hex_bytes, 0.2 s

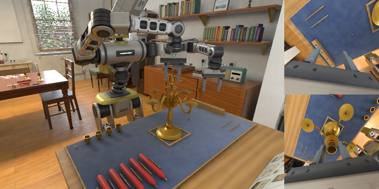R 135 191 723, 0 100 -1, -98 0 19, 43. L 395 303 894, 0 100 0, -99 0 13, 69. Base. Camera 1316, 0 35 94, 100 1 0

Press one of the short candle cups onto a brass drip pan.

7FF8007878008008009BD8548B2760800800856603800800800
